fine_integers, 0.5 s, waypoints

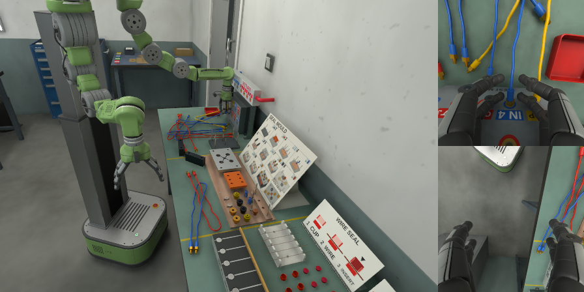R 405 -420 187, 0 0 -100, 82 57 0, 126, tips 18 -74 147, 18 74 147, -18 74 147, -18 -74 147. L 511 500 76, -2 -1 -100, -50 86 0, 23, tips 18 20 146, 18 -19 146, -18 -19 146, -18 19 147. Base. Camera 801 -1021 756, -17 83 -52, 97 24 6
40516,-41965,18727,14554,27834,-17,12610,1842,-7383,14668,1842,7365,14673,-1842,7365,14673,-1842,-7365,14673,51124,49952,7594,8153,-30150,52,2262,1844,1994,14616,1842,-1869,14616,-1842,-1917,14640,-1842,1922,14656,0,0,0

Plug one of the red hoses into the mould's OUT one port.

40604,-41936,18703,14557,27839,-22,12610,1842,-7381,14669,1842,7362,14675,-1842,7362,14675,-1842,-7362,14675,50509,48952,8984,8147,-30138,58,2290,1844,1896,14632,1842,-2000,14628,-1842,-1969,14625,-1842,1962,14639,-8,-4,0
